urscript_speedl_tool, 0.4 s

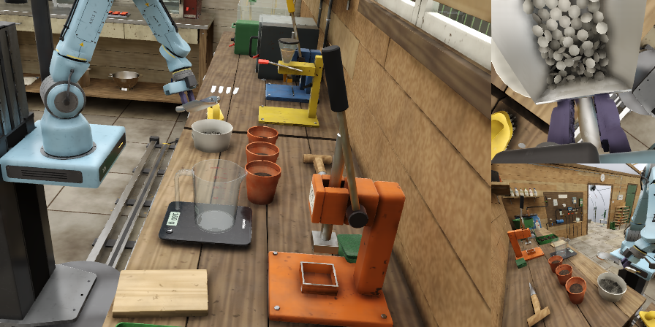R -143 530 1460, 34 88 -34, -70 0 -71, 17. Camera 668, 3 45 89, 100 -7 0

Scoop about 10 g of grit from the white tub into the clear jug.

speedl(in_tool([0.188, 0.191, 0.041, 0.08, -0.13, -0.13]), a=5)
rq_move(255)
